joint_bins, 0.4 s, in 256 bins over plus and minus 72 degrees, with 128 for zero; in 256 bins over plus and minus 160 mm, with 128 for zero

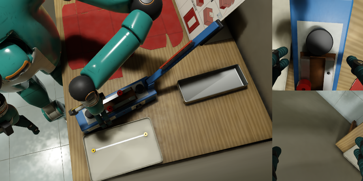R joints 121 41 -83 110 101 -107 -18, 391 -91 285, 20 -43 -88, -27 84 -48, 126, tips 0 -75 146, 12 74 147, -12 74 147. L joints 80 59 -75 120 -100 82 -109, 379 150 70, 0 0 -100, -99 14 0, 104, tips 0 61 146, 12 -60 147, -12 -60 147. Torso joints 473. Base. Camera 643 172 829, -30 17 -94, 58 81 -5

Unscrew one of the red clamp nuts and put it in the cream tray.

128 128 128 128 128 128 128 255 128 128 128 128 128 128 128 128 128 127 127 127 127 126 127 128 211 128 128 128 128 128 128 128 128 128 128 128 128 128
